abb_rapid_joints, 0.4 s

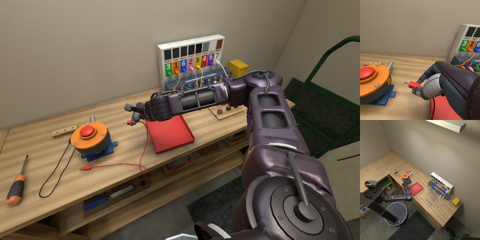R joints 87 59 -99 123 35 -57 122, 529 -142 139, 27 52 -81, 89 -46 0, 2, tips 14 29 105, 13 50 105, 5 38 53, -9 35 48, -18 35 43. Torso joints 674. Base. Head -37 46. Camera 116 -52 546, 55 -42 -72, -60 -80 0
MoveAbsJ [87.2,59.3,-99.3,122.7,35.2,-56.9,122.2], vmax, fine, tool0;
g_MoveTo 2.2;
Set_thumb [14.3,29.4,104.5];
Set_index [13.1,50.5,105.1];
Set_middle [5.3,37.9,52.6];
Set_ring [-8.9,35.3,47.6];
Set_little [-18.2,34.6,43.0];
Set_torso [673.6];
Set_base [0.0,0.0,0.0];
Set_head [-36.9,46.0];

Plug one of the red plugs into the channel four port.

MoveAbsJ [87.4,60.5,-99.1,124.3,34.8,-57.3,122.5], vmax, fine, tool0;
g_MoveTo 0.0;
Set_thumb [14.7,38.1,102.3];
Set_index [14.1,42.2,102.3];
Set_ring [-9.1,35.5,47.6];
Set_little [-17.7,33.9,43.6];
Set_base [9.0,-65.3,-0.2];
